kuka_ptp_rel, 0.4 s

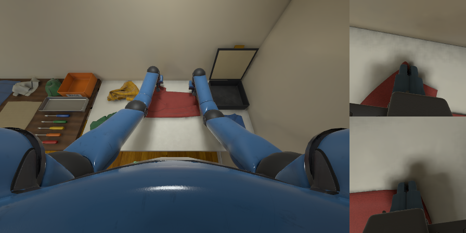R joints -7 39 54 -2 -81 7, 697 -148 22, 21 0 -98, 0 -100 0, 5. L joints -8 46 40 -3 -61 8, 770 135 32, 42 -1 -91, -1 -100 0, 4. Torso joints 637. Base. Head 0 63. Camera 95 0 762, 45 0 -89, 0 -100 0

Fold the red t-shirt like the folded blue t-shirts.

R: PTP_REL {A1 -0.19, A2 -4.05, A3 8.27, A4 -0.45, A5 -0.80, A6 0.18}
R: GRIP(6.3)
L: PTP_REL {A1 -0.25, A2 -5.91, A3 14.46, A4 -0.20, A5 -6.40, A6 -0.14}
L: GRIP(6.3)
